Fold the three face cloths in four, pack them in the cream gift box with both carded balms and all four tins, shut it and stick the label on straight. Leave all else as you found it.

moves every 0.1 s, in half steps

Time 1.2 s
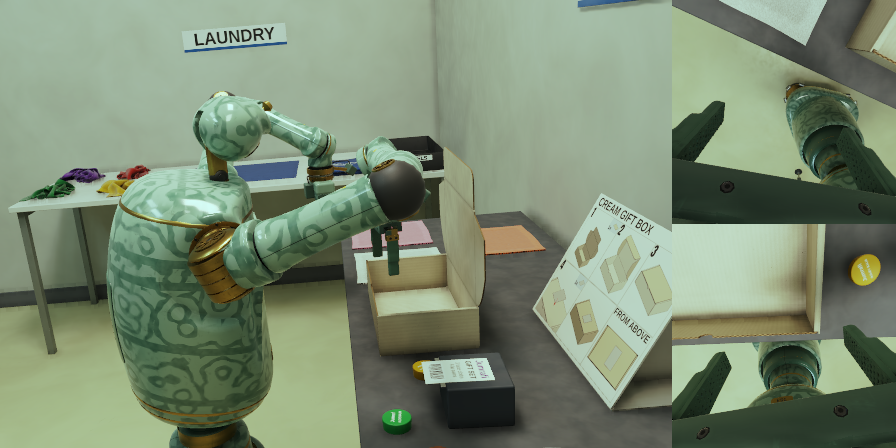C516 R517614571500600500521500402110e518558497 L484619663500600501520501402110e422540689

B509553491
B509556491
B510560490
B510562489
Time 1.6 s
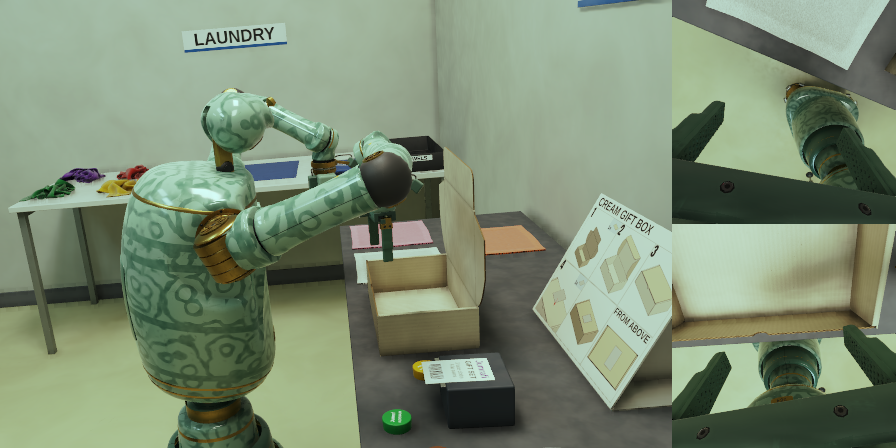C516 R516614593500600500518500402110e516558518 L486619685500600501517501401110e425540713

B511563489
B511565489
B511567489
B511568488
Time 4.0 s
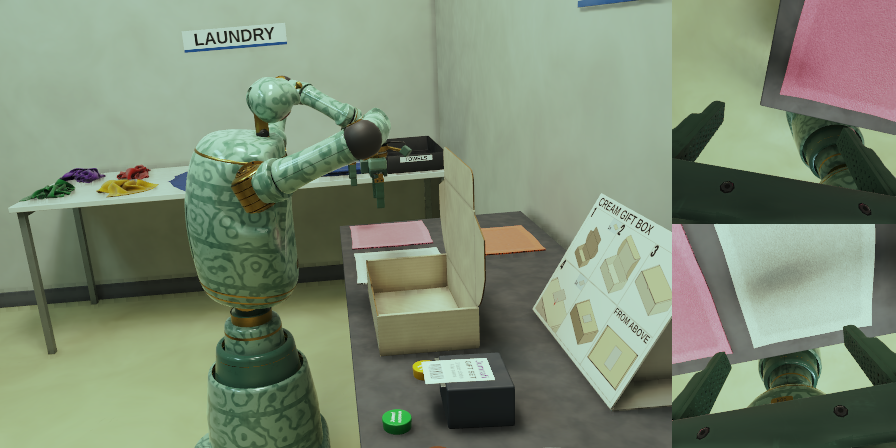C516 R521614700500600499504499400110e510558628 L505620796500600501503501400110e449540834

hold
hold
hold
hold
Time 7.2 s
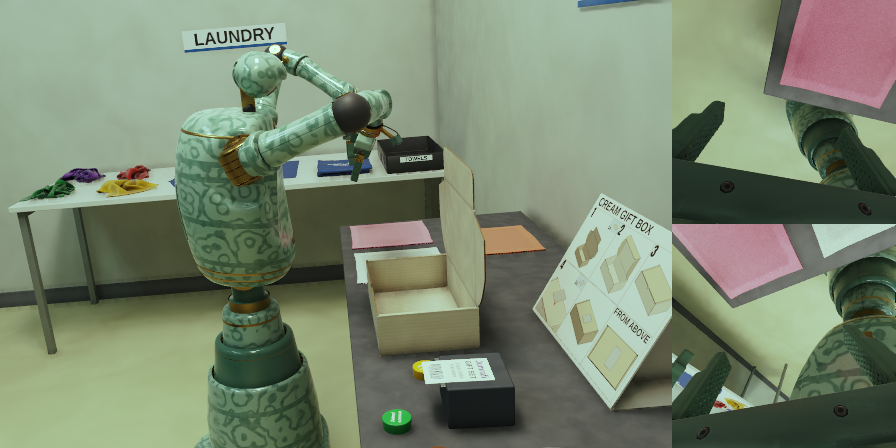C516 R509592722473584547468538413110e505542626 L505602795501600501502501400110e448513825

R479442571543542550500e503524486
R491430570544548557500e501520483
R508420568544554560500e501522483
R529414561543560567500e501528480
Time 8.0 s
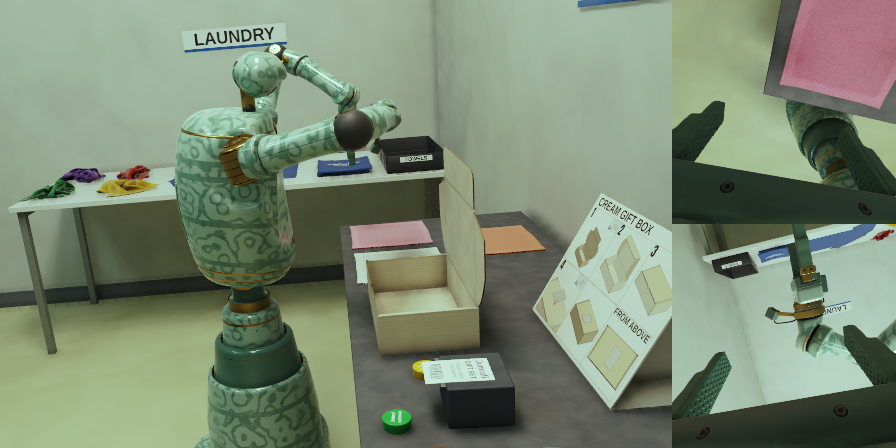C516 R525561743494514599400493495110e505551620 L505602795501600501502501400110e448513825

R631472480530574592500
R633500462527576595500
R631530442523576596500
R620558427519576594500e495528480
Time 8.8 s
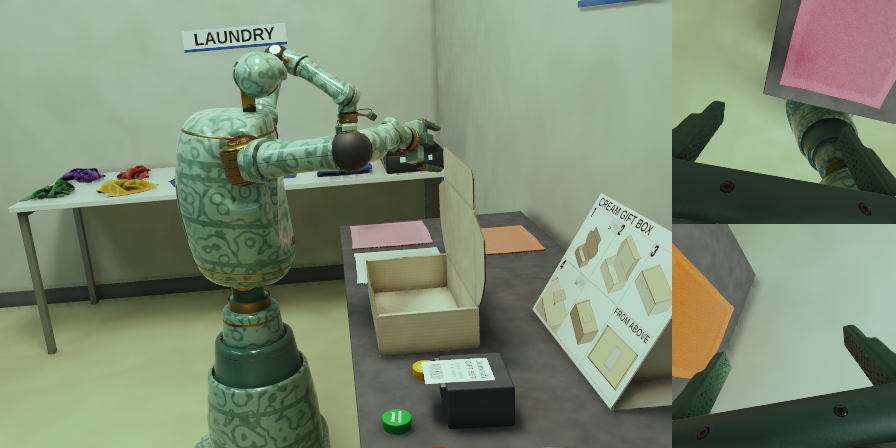C516 R568586714567539563514410541110e503562612 L505602795501600501502501400110e448513825

R496626401497562582500e495520488
R471622404490558577500e495518488
R453612407486552573500e493516487
R438598415486546567500e495512491
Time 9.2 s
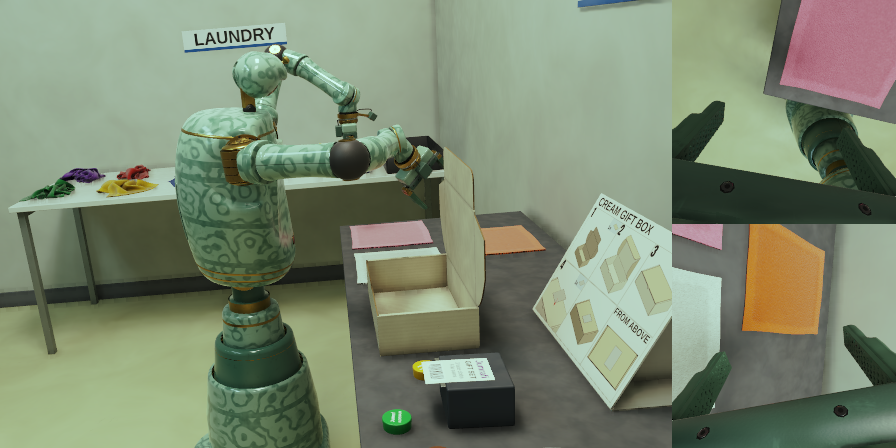C516 R562610694555576535572436528110e502566609 L505602795501600501502501400110e448513825

R430584421483542562500e495514491
R427568429482534554500e495514491
R426554437482528549500e495512491
R429542446481524545500e496510493
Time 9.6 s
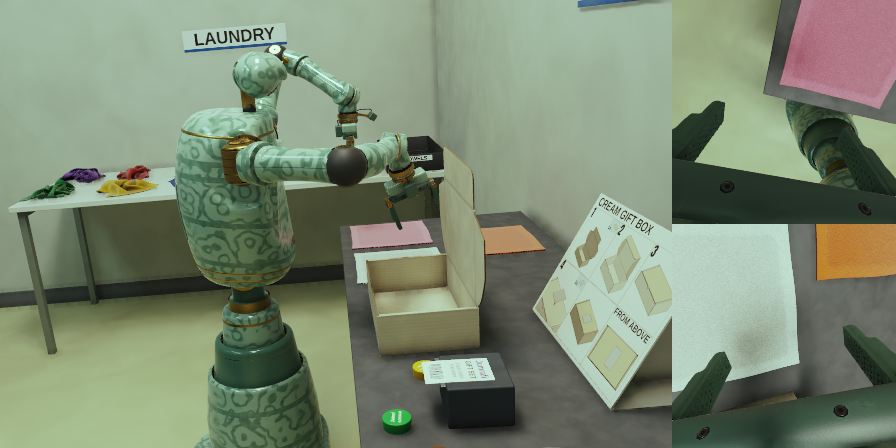C516 R547624680527595515595471512110e500569607 L505602795501600501502501400110e448513825

R435530453481520539500e499508499
R442522461484514533500e497506497
R450516467488510528500e497506497
R461510473489508521500e499506499
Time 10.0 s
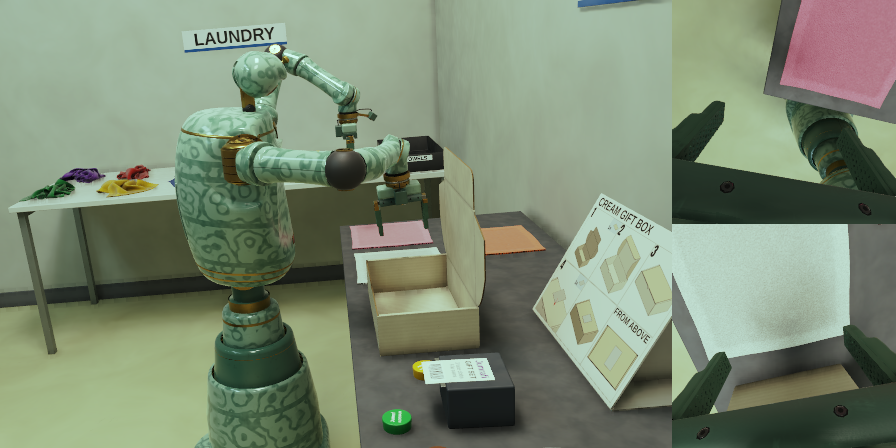C516 R535629672506600503600494504110e499571606 L505602795501600501502501400110e448513825

R471504480492506515500e499504499
R481502488495504510500e500502500
R489502494497502506500
hold
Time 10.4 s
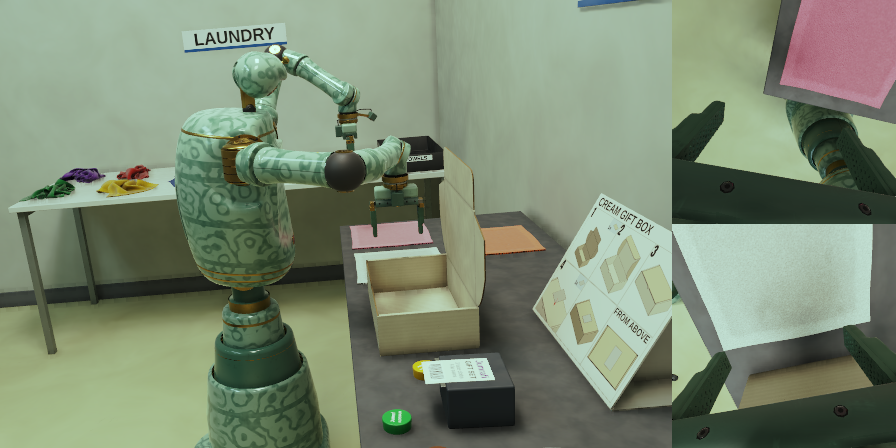C516 R532630670500600500600500502110e499571605 L505602795501600501502501400110e448513825

hold
R500498500
L500498503
L500498508499498499500
L499496517494496497500
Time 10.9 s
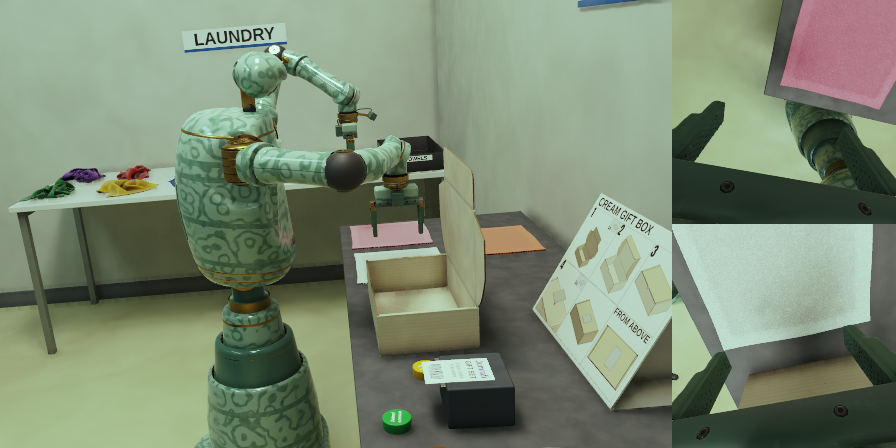C516 R532630670500600500600500502110e499571605 L505602796501600500503500400110e447514825

L497494527493496495500
L496494537492496494500
L495498542489496491500
L494502544486496491500e448556550
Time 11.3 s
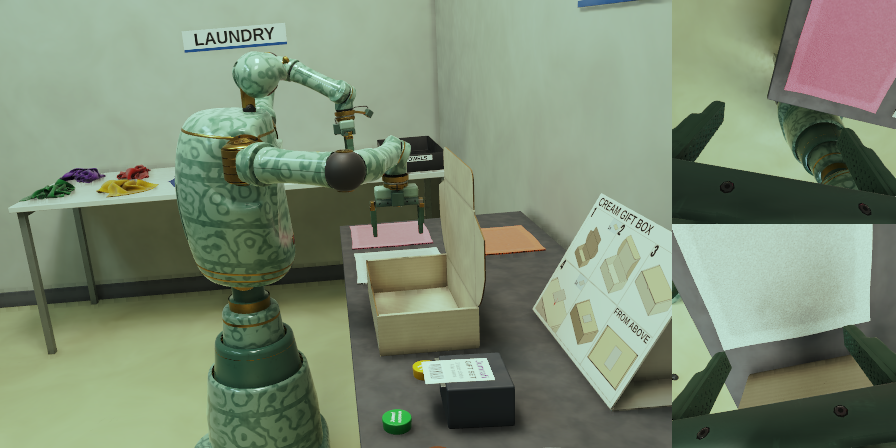C516 R532630670500600500600500502110e499571605 L505601804507599492506492401110e439519832

L491510541482498492500e450572555
L491520535479502492500e454584553
L495532524478506491500e465596551
L500542508476512492500e477608549
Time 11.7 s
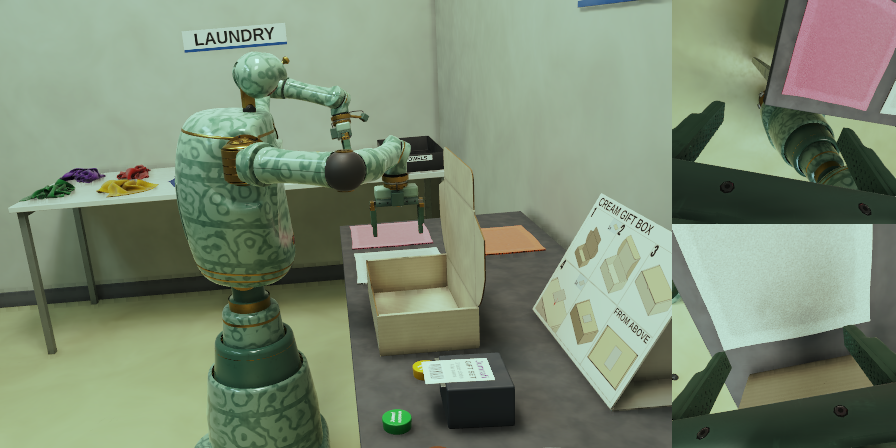C516 R532630670500600500600500502110e499571605 L503606811512596476503476403110e429537844

L506548489476520492500e497618541
L516554467476528492500e517624533
L523554446479536492500e540620523
L531550425482544492500
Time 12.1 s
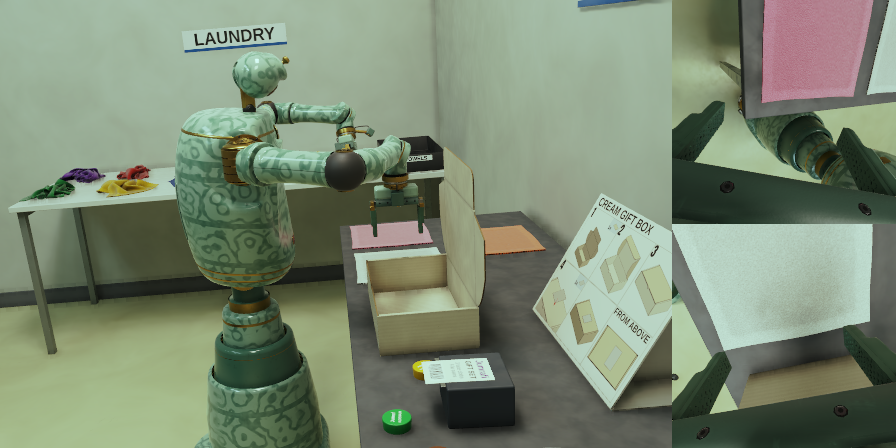C516 R532630670500600500600500502110e499571605 L507618802510590458480460411110e432562851

L535544408485550489500e585604498
L538534397491556487500e600582484
L538522391498562486500e616558472
L534516390505564485500e622538461
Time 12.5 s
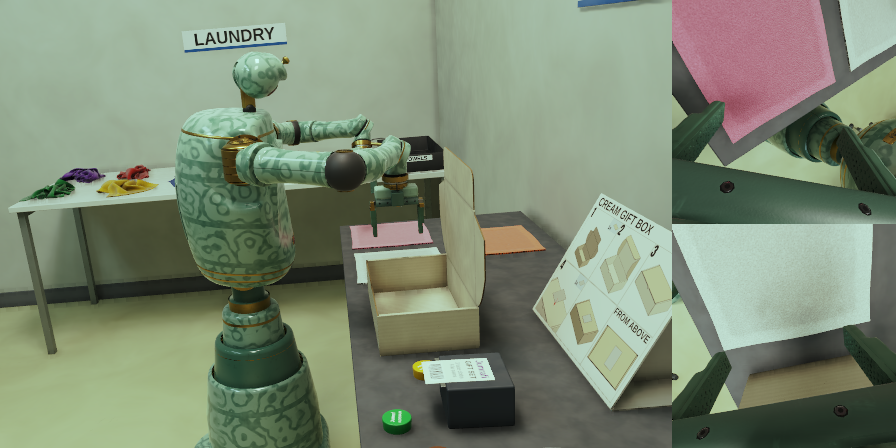C516 R532630670500600500600500502110e499571605 L515625781497587451442459430110e453581848

L531508395512564484500e619516453
L527502405518564481500e615494445
L522496417522560480500e606476441
L520494433525556480500e593464439
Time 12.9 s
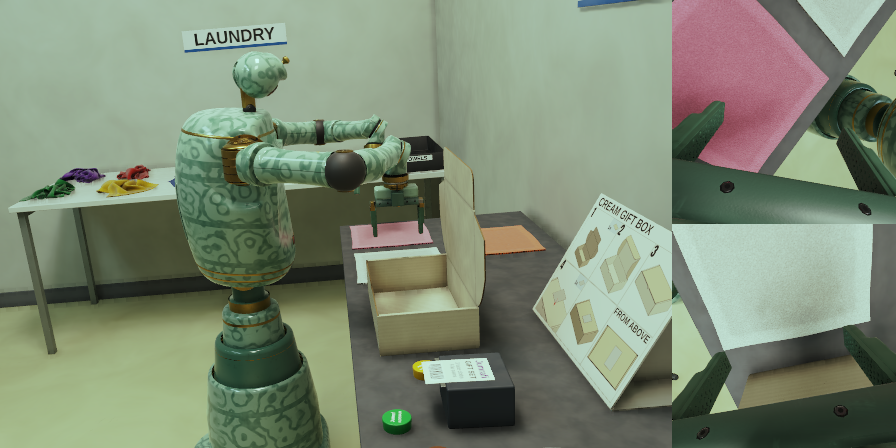C516 R532630670500600500600500502110e499571605 L521625761490594467411477460110e478581836

L519492447526550481500e579454441
L519492458528544483500e568452441
L515490469528538483500e555452444
L515488478525532485500e540456455
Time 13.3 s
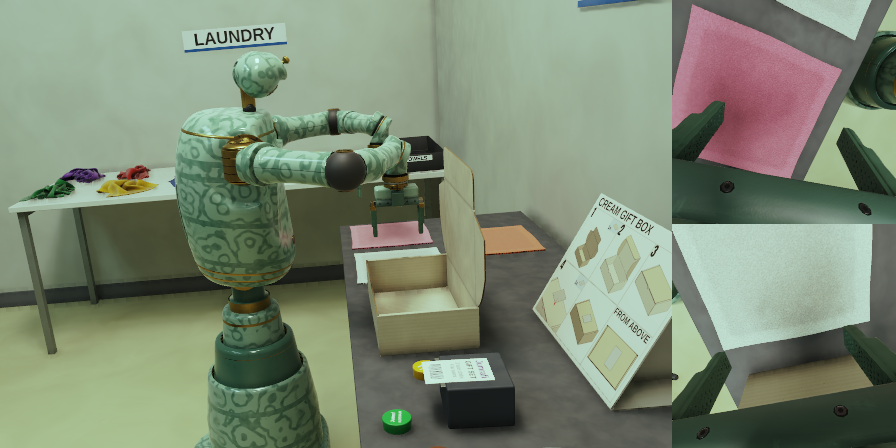C516 R532630670500600500600500502110e499571605 L525624753495599490401494487110e493571824

L513490488520524490500e530464462
L510492493514516492500e520472471
L504496496510510493500e512482481
L501496499
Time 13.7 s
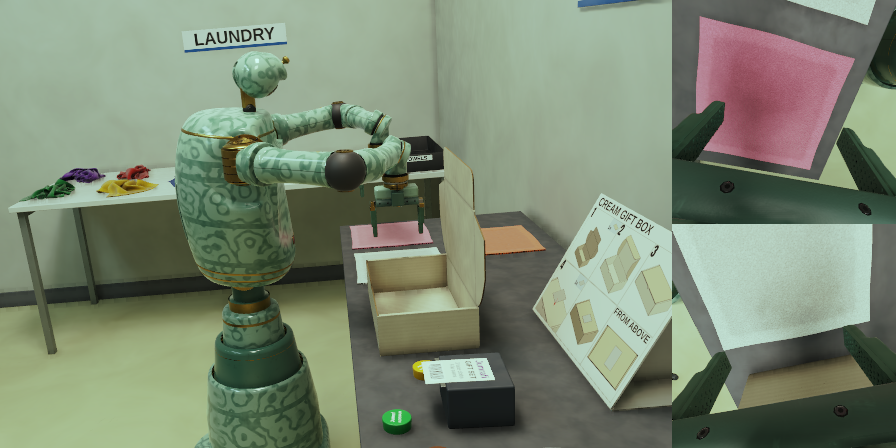C516 R532630670500600500600500502110e499571605 L527622751500600500400500498110e497565818

hold
L500498500
L499500499
hold
hold
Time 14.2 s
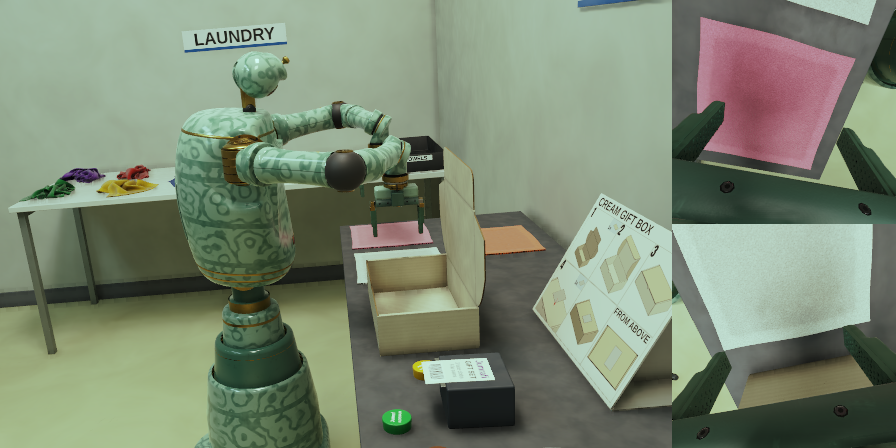C516 R532630670500600500600500502110e499571605 L527622751500600500400500498110e497565817

hold
L497498500
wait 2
R501500499500500500492 L505504471500502500492
R503504497500500500483 L511510441500502500483
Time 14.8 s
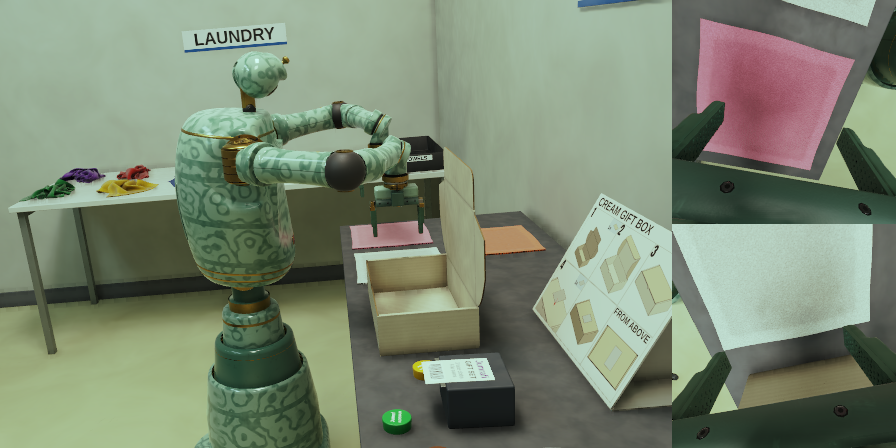C516 R532630670500600500600500502103e499571605 L527622749500600500400500498102e499565815

R503508494 L513518423
R503512494500500500488 L513522420500500500488
R503518497 L515530421
R503526497500500500488 L515538421499498499488
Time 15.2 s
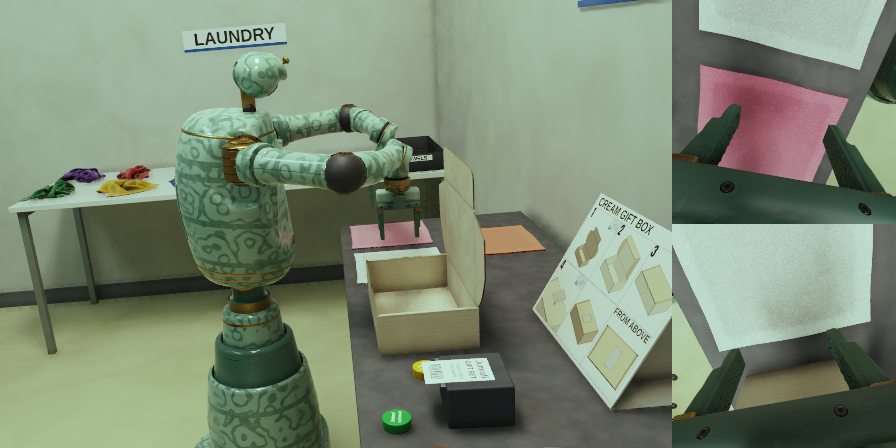C516 R533632669500600500600500502081e499573605 L530627733499600500400499499081e506567801

R503532497 L514548427
R504538496500500500490 L510554434499500499490
R503540497 L508556447
R501544499500500500495 L506558459499500499495
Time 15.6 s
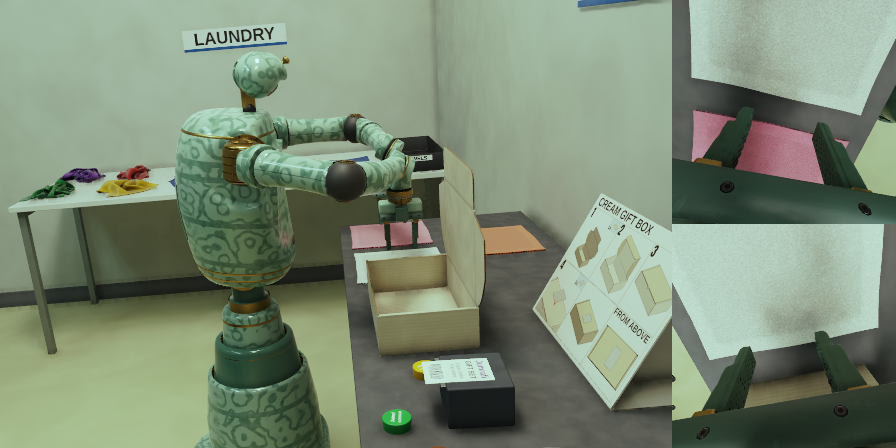C516 R534640669499600500600501502059e499578605 L532638719500600500400500498059e510574787

R501550499 L505562471
R503556497501500499496 L504566478500500500496
R503558497 L502566485
R500556497 L499560490
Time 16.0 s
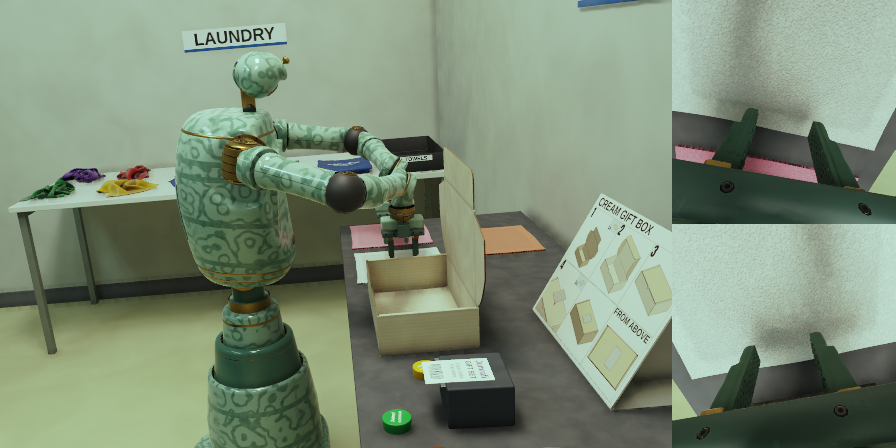C516 R535652668500600500600500502050e498584606 L533652714499600501400499498050e510583780

R497536500 L499536496
L499512499499500499500
L500498500
R500498500
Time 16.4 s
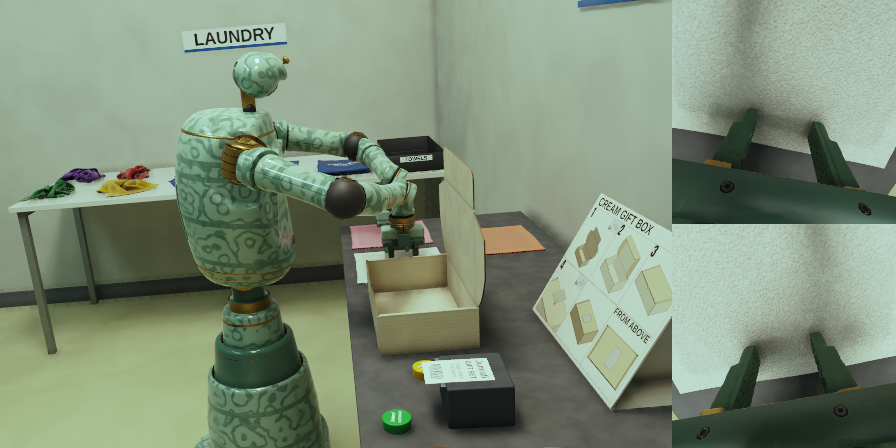C516 R535657668500600500600500502050e498587607 L533657713500600500400500499050e509587779

hold
hold
hold
L501498501
hold
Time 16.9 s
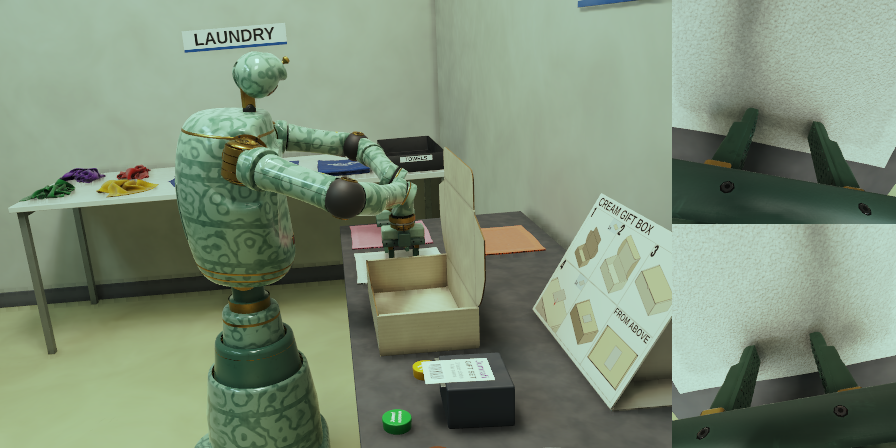C516 R535657668500600501600500502050e498587607 L533657713500600500400500499050e509587780

hold
hold
L499500501
R499502501 L499504501
R499504501 L499506499
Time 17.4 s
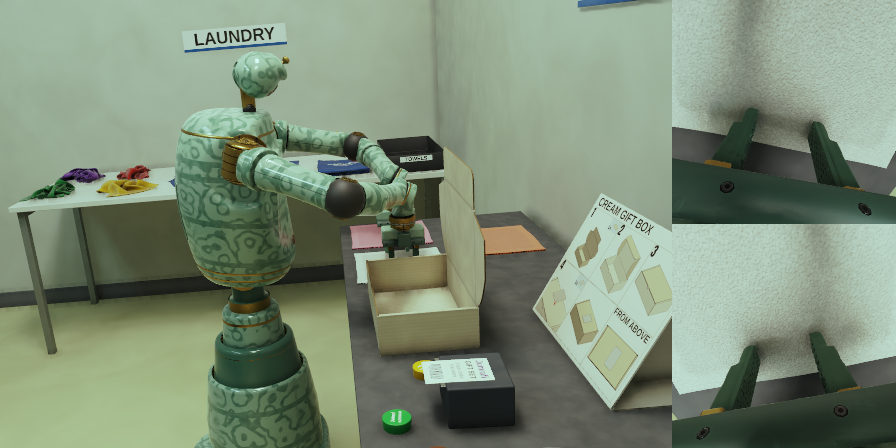C516 R535657668500600501600500502050e498587607 L534657713500600500400500498050e509587780

R499506499 L499506499
R499506499
R499506499 L499504501
R499504501 L499506501
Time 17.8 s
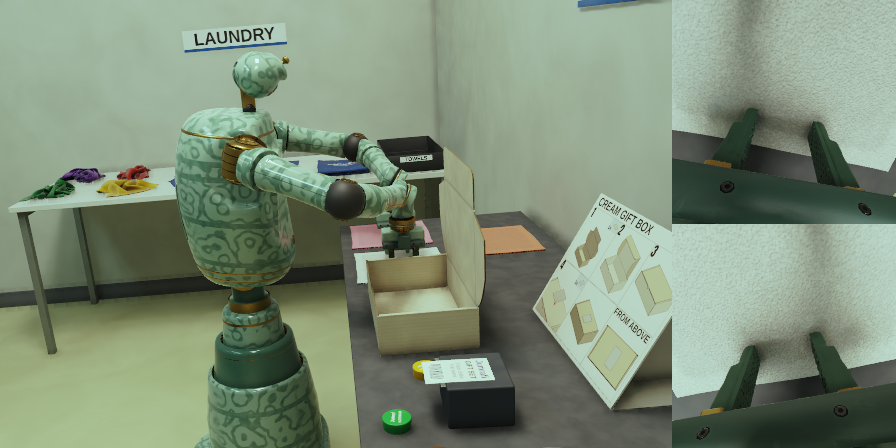C516 R535658668500600501600500502050e498588607 L533658713500600500400500498050e509588779

R499504501 L500506500
L500504500
R499504499 L500504500
hold
L499504499
R500506500
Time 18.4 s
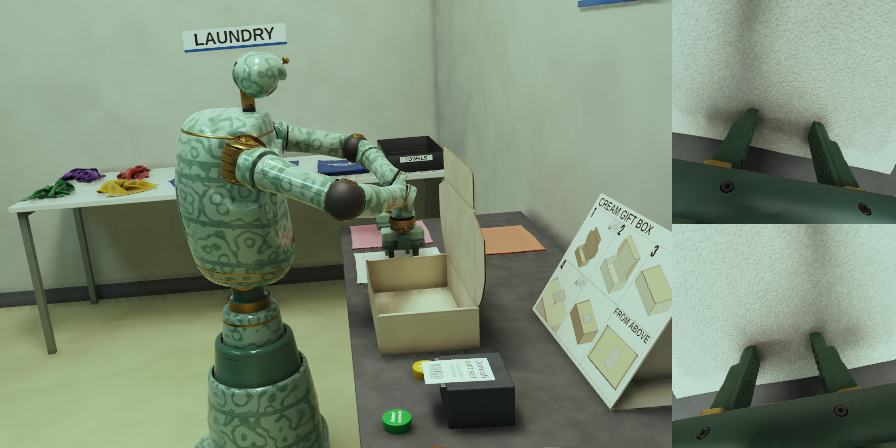C516 R535658668500600501600500502050e498588607 L533659713500600500400500498050e509588779

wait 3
R499504499
R499504499499500501495 L500504500500500500495
hold
hold
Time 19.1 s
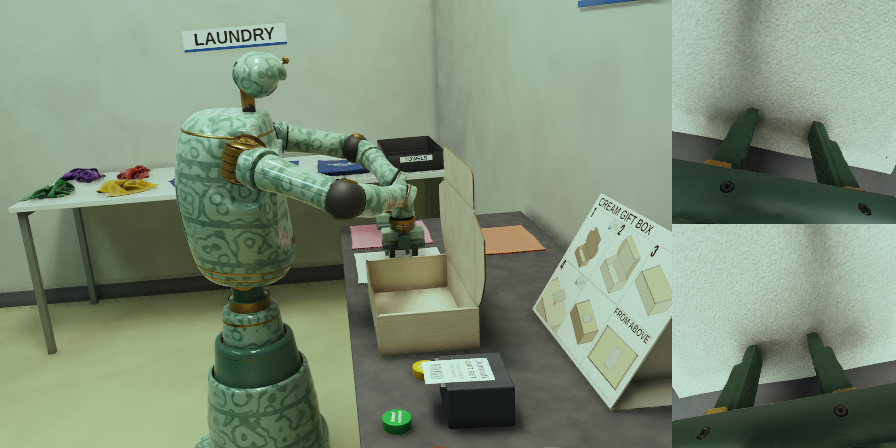C516 R535658668500600500600500502045e498588607 L534659713500600500400500498050e509588779

hold
hold
R499506499
R499506499500500500496 L499506501500500500496
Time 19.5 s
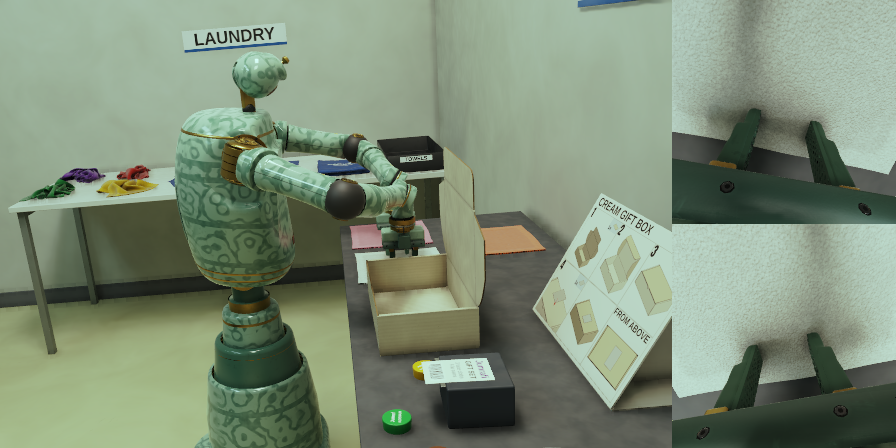C516 R535658668500600500600500502045e498588607 L534659713500600500400500498045e509588779

hold
L499504499
hold
R499504499499500501495 L499504501500500503496
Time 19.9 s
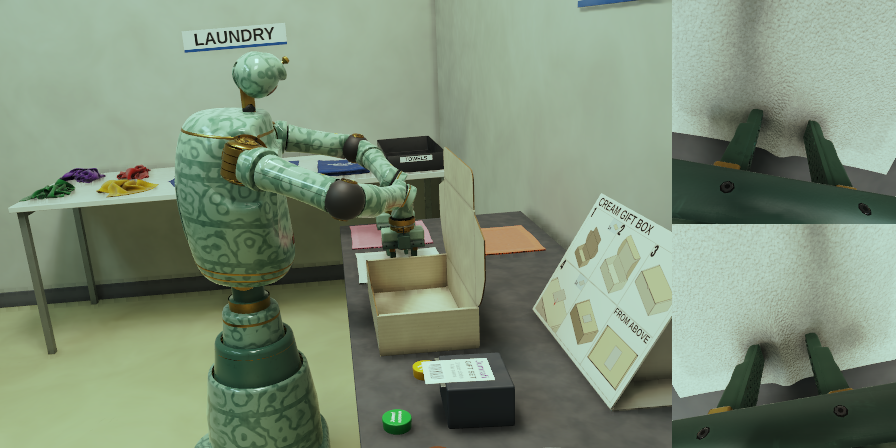C516 R535658668500600500600500502037e498588607 L533659713500600500400500498038e509588779

hold
R500506500500500500496 L500506500500500500495
hold
R499504499500500500496 L499504501500500500496
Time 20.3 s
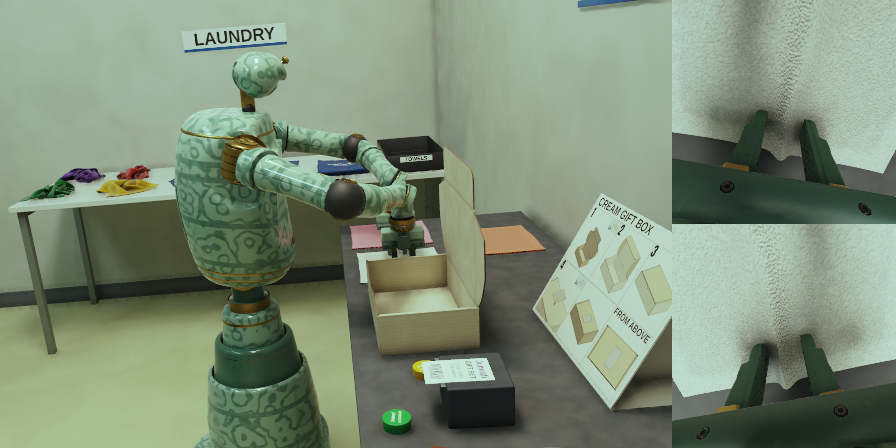C516 R535658668500600500600500502030e498588607 L534659713500600500400500498029e509588779

hold
R499506499500500500496 L500504500500500500496
hold
R499506499499500501495 L500506500500500500496
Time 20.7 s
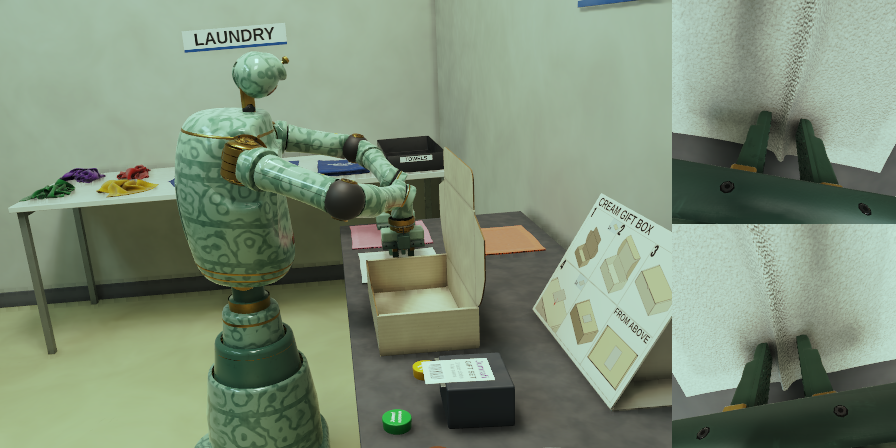C516 R535658668501600500600499502021e498588607 L534659713501600500400501498022e509588779

hold
R500504500500500500496 L499504501501500501495
hold
R499506499500500500495 L500506500500500500496
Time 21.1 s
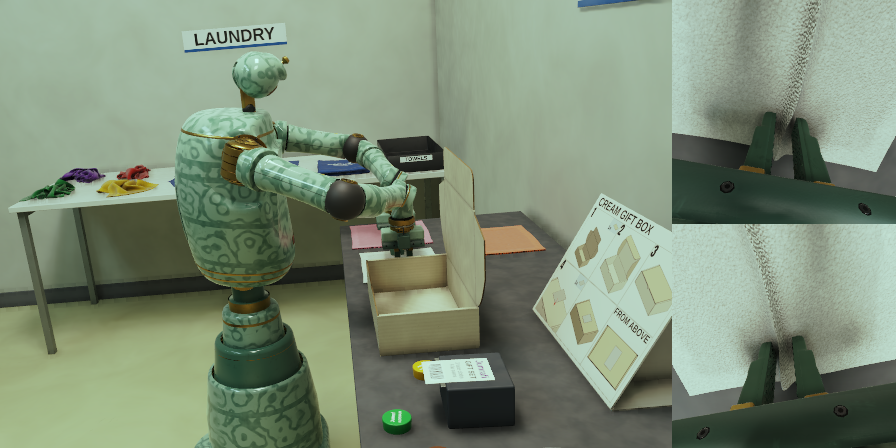C516 R535658668501600500600499502014e498588607 L534659713500600500400500498014e509588779

hold
R499506499499500501495 L499504501500500500494
hold
R500506500500500500495
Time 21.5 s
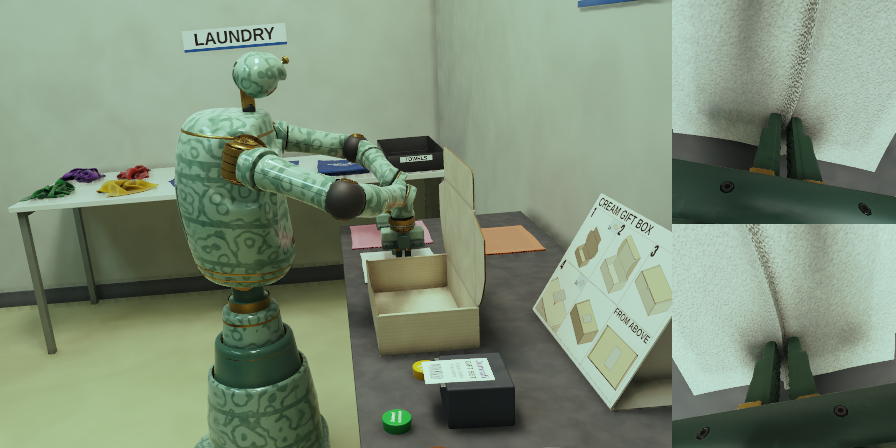C516 R535658668500600500600500502005e498588607 L533659713500600500400500498008e509588779

R500504500500500500495 L500506500
hold
R501506499 L500504500
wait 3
L500506500
hold
R499504499500502500490
hold
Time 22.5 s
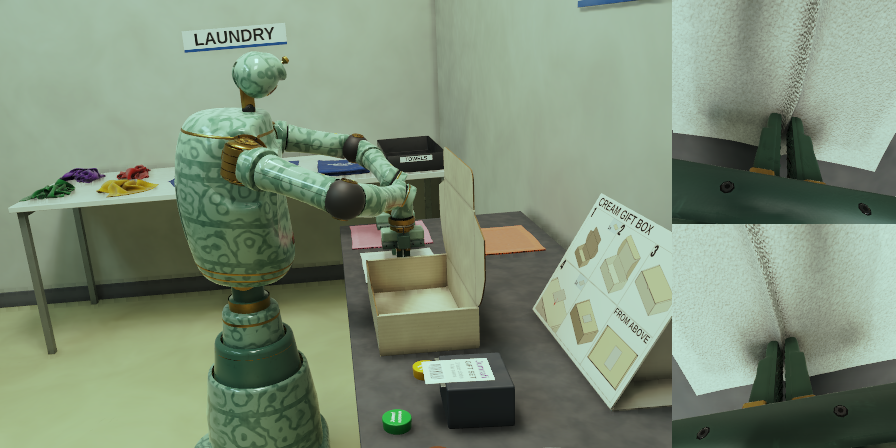C516 R535658668500600500600500502004e498588607 L533659713500600500400500498008e509588779

R501506499 L500504500
hold
hold
hold
L500506500
hold
hold
L500504500
hold
hold
L500506500
hold
hold
hold
L500504500
hold
hold
L500506500
hold
hold
hold
L500504500
hold
L500506500
hold
hold
hold
L500504500
hold
hold
L500506500
hold
hold
hold
L500504500
hold
L500506500
hold
hold
hold
L500504500
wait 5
R500492497 L500492500
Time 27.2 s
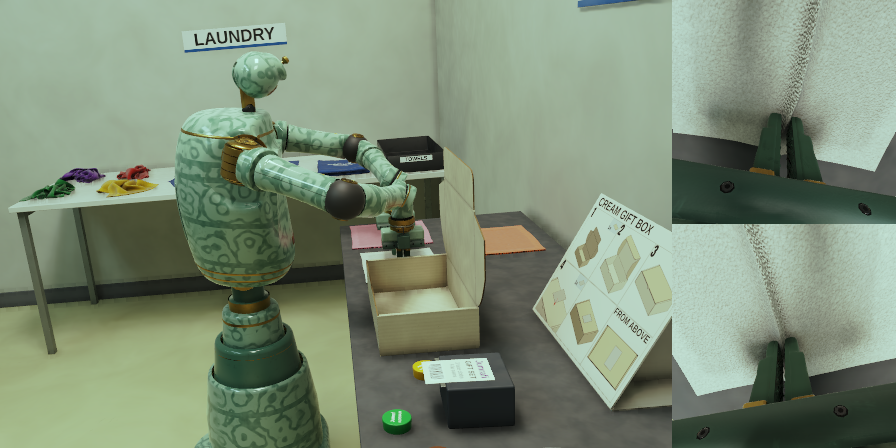C516 R535658668500600500600500501004e498588607 L533659713500600500400500498008e509588779

R501478499 L500478500
R500468500500498500500 L500468500500500500495
R500464503 L500462503
R501460501 L501460501
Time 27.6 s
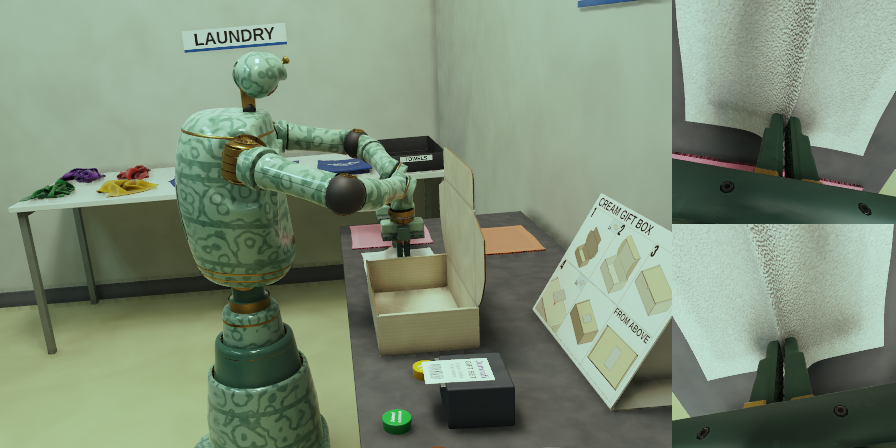C516 R535652668500600500600500502004e498585606 L534652713500600500400500498004e510584780

R504458502 L501458501
R504456502 L503456503
R506456503 L504456504499500501500
R510456505 L508456506
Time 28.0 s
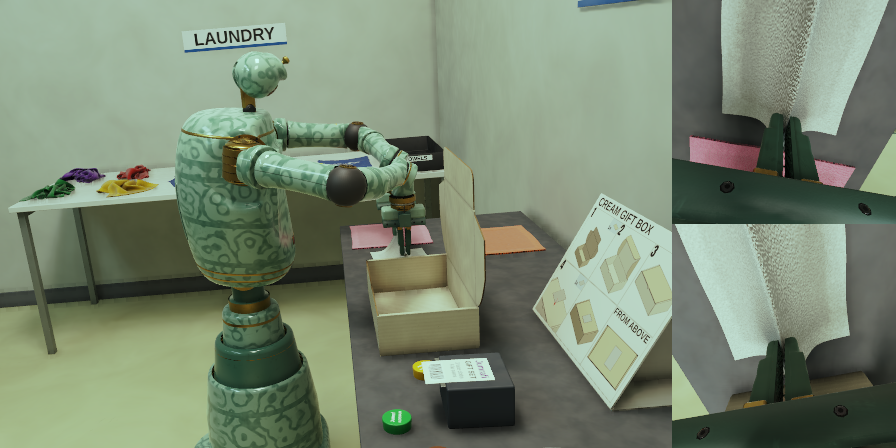C516 R536642669500600500600500502004e499580606 L535643714500600499400500498004e510579781

R514456509 L514456509
R518460511 L518460511
R519464512 L519462512
R519466512 L521466514
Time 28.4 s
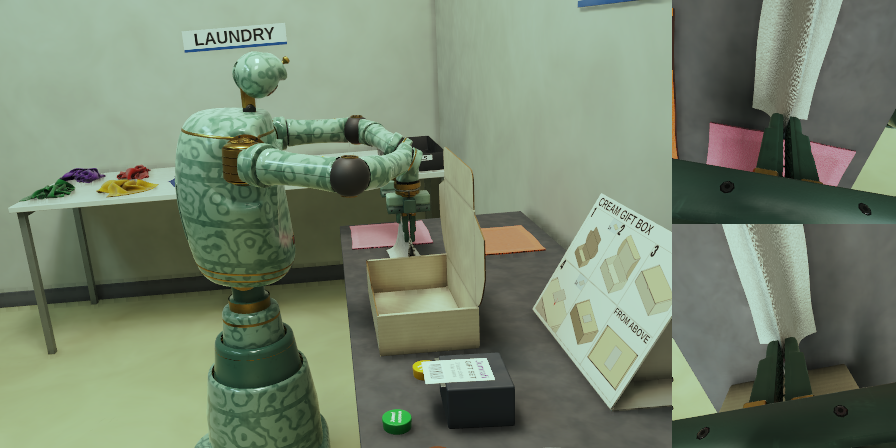C516 R540634671500600500600500502004e501575609 L539635716500600499400500498004e511574783

R521468514 L521468514
R519472512 L519474512
R518476511 L518478511
R511486506 L512486508
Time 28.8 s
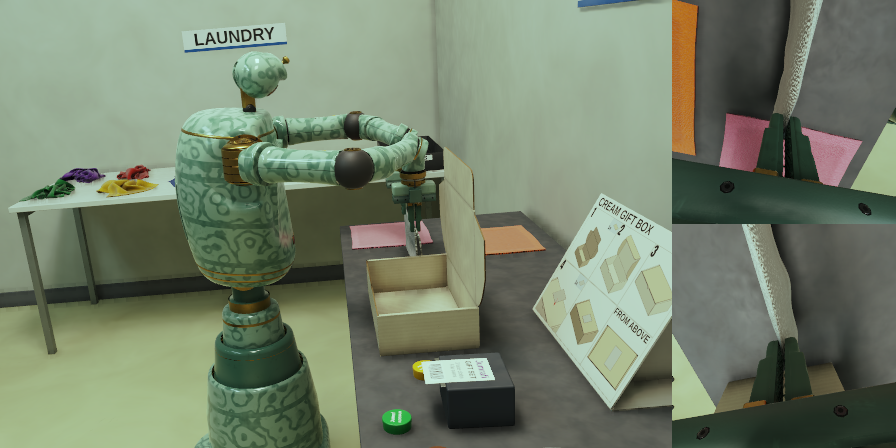C516 R544629673500600500600500502004e504572612 L543629719500600499400500498004e511570783

L503494503
R500498500
hold
hold
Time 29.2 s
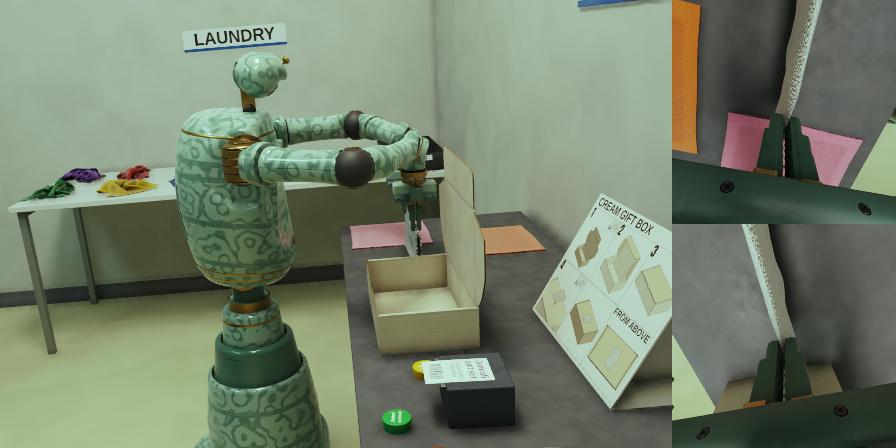C516 R544628673500600500600500502004e504571613 L543629719500600499400500498004e511570783

hold
hold
hold
hold
